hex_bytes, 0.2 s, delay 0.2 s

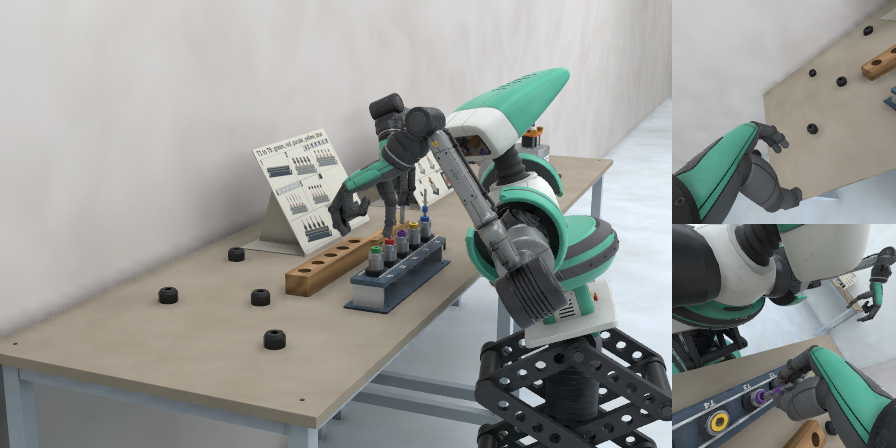R 151 472 2133, -1 100 1, 21 1 -98, 5, tips 15 35 124, 24 55 125, 6 55 125, -10 43 56, -22 42 51. L 52 415 1635, 0 100 1, 96 0 -29, 60, tips 15 -9 124, 24 -84 125, 7 -84 125, -10 -41 66, -22 -39 60. Base. Camera 1473, 0 24 97, 100 0 0

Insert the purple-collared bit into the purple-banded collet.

8047FD805800800800FFF800800800800800800800800800800800800800800800800800800800800800605800800800800800800800800800800800800800800800800800800
